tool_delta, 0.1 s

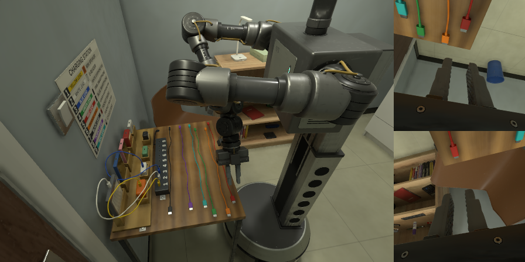R 41 615 945, -7 87 50, -99 0 -14, 18. L 112 616 452, 7 87 -49, 99 0 14, 22. Base. Camera 728, -3 63 77, 100 4 0

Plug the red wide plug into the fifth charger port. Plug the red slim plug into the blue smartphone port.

R522504533500500500500 L517500535500500499500 B500500500
